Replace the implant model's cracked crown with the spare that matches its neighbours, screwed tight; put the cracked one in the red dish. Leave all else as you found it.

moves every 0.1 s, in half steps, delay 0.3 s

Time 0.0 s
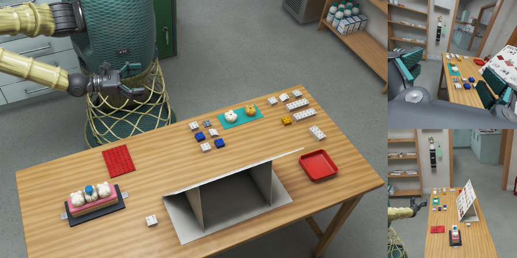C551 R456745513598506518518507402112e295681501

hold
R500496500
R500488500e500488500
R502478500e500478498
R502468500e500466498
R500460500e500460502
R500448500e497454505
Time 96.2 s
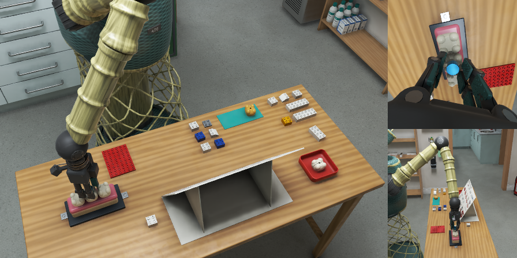C551 R418771414500600500500500600035e471615460

R500500500502388500500
R500500500502388499500e412466480
R500500500500390498500
R500498500500390498500
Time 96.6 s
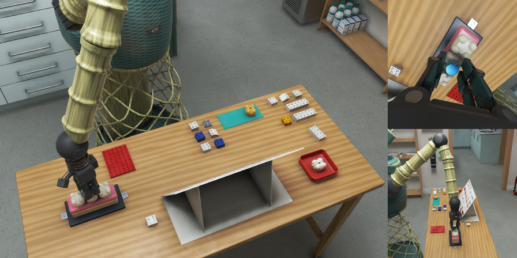C551 R418771414500600500428500569035e458607457

R500498502500390500500e429482488
R502498500500390500500
R502500500500390500500
R500500502500390500500
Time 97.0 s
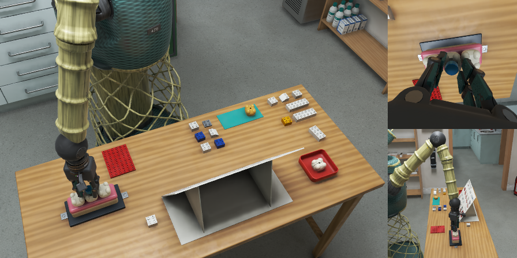C551 R418771414500600500402500483035e436600452

R500498500500390498500e440492491
R500498500502394499500
R500500500500398500500
R502500500500400500500
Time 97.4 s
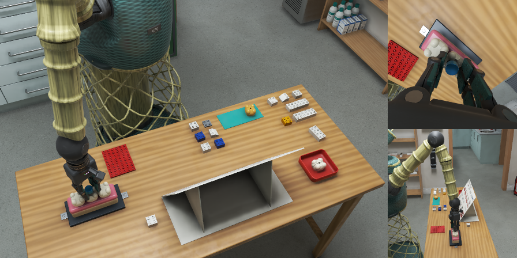C551 R418771414500600500438500421035e427599451

R501500502500404500477
R500498502500464500500e520502503
R500498502500548500500
R500498500500598502500
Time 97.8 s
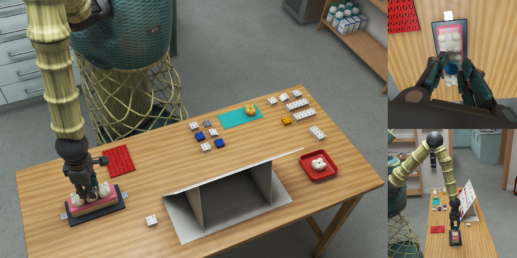C551 R419771414500600500510500401035e420598450

R500498500500612502500
R500498500500612502500e562510509
R500498500500612502500
R500498500500612502500
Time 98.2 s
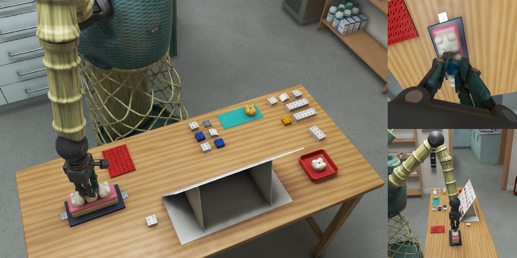C551 R418771414500600500475500403022e427599451

R500498500500612502500
R500498500500610502500e592530519
R500498500500608502500
R500498500500610502500e596540522
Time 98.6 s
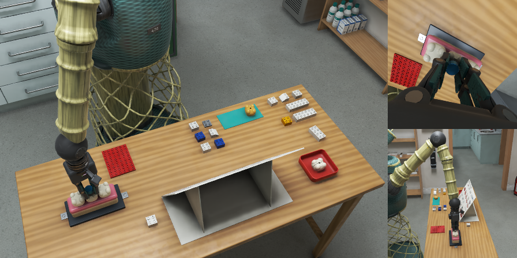C551 R418771414501600500411501455022e441601453

R500498500499610504500e591544523
R500498500501610504500
R500498500501610502500e578546519
R502498500500608502500
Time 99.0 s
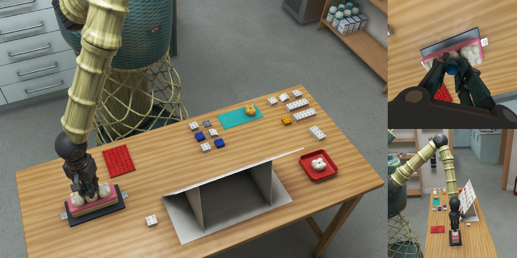C551 R418771414501600500406501535022e459608456

R500498500500606502500
R502498500501606502500e550534516
R502498500501606502500
R502498500500606502500
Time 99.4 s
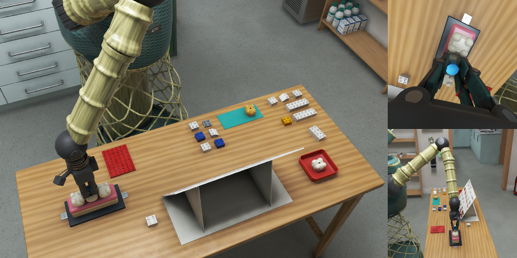C551 R418771415501600500471500596022e477619461

R502498500500606502500
R502498500500604502500
R502498499500604500500e523522508
R500498498500606502500
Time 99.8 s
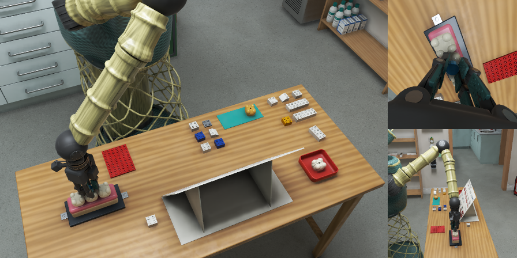C551 R418771415500600500540500592022e483624463

R500498500500606502500
R500500500500598502500
R502500500500474500500
hold
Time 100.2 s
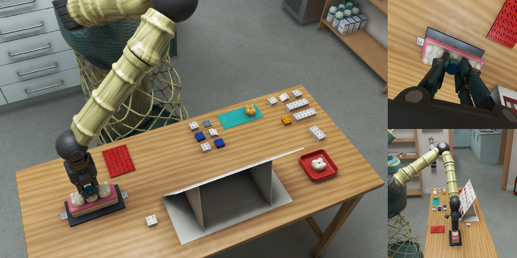C551 R418771414500600500593500538023e489630465

hold
hold
hold
R500500500500536500500
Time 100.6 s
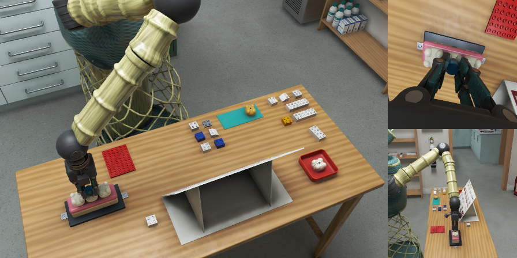C551 R418771415500600500593500537022e491632465

R500500500500570500500
R500500500500556500500
hold
hold
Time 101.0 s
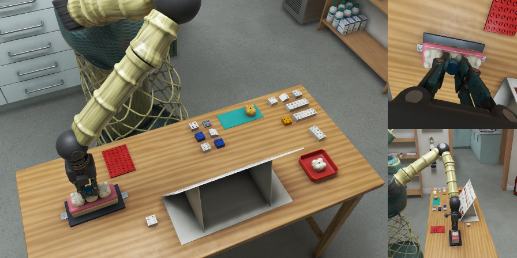C551 R418771414500600500598500521022e491632465

hold
R502500500500502500523
hold
hold
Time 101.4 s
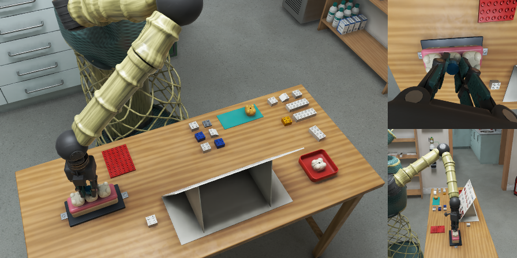C551 R418771414500600500600500505022e492633466

hold
R498492501500500500505
R498478501
R499452506499502498514
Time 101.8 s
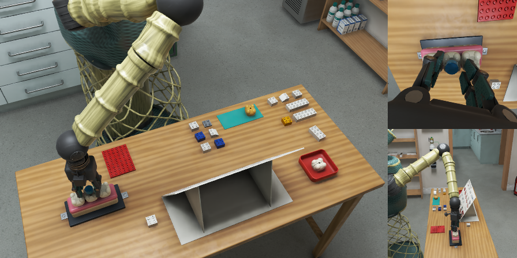C551 R419771414500600500600500504045e492633466

R499422512497508497500
R498400524492522492520
R498392543485536486500
R496414542487534486500e470412563
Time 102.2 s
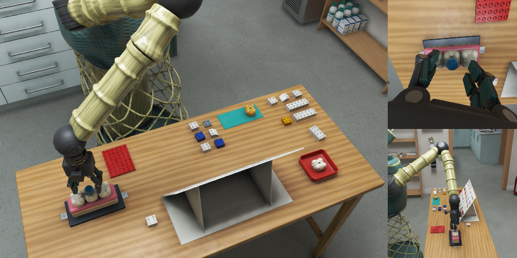C551 R418764415501600499600499502065e492630468

R497458522e458428529
R499494504500504498500e451446500
Re448452493
Re446454495
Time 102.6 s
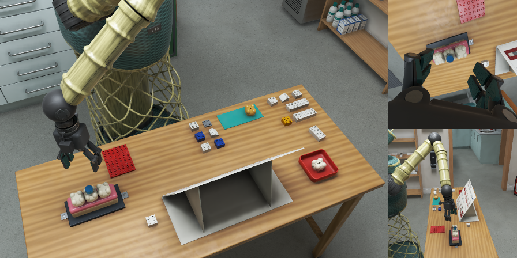C551 R418744423508599489598490481081e489612482

R500496502e445456497
R500496502500500500514e443458496
R500478508497508495500e434440517
R498450524492522490500e442430550
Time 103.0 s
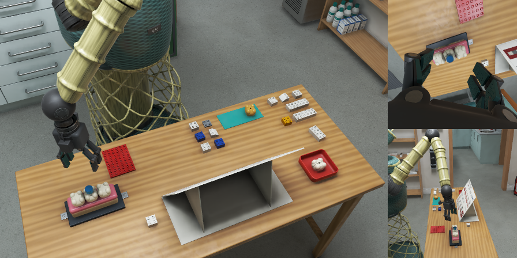C551 R418744422508599490598490481081e478601482

R495432536489528487504
R499444531490522489500
R502466517496514493500
R499488504
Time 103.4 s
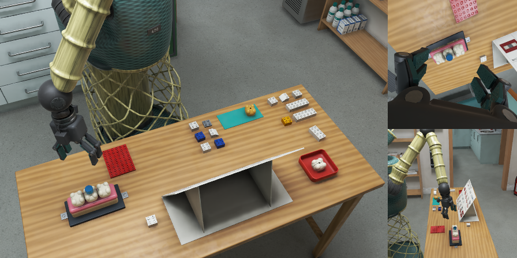C551 R417737425512598485594484471098e465589487

R498498501500502498500
R500500502
hold
hold
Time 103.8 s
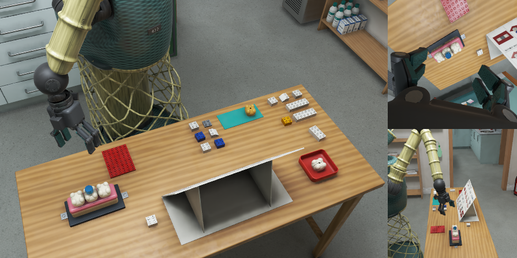C551 R417731429515597481591479464100e463583496

hold
hold
hold
hold
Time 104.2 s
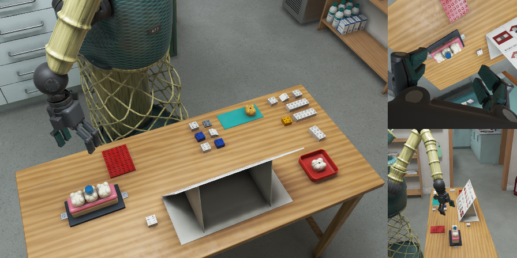C551 R417731429515597480590478463100e462583496

hold
hold
hold
hold
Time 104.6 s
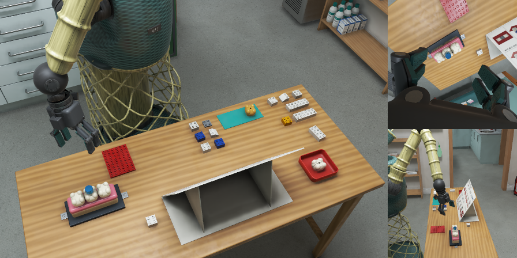C551 R417731429515597480590478463100e463583496

hold
hold
hold
hold
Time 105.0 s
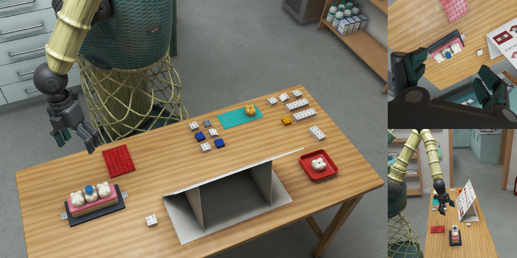C551 R417731429515597480590478463100e463583496

done
